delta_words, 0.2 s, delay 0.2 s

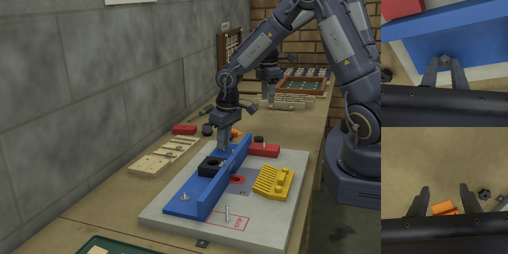R 272 371 1256, 0 100 0, 20 0 -98, 50. L 78 442 1009, -10 99 9, -66 0 -75, 21. Base. Camera 503, -2 35 94, 100 6 0

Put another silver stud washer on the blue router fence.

R right 0 L down 10 close 21 B500500500
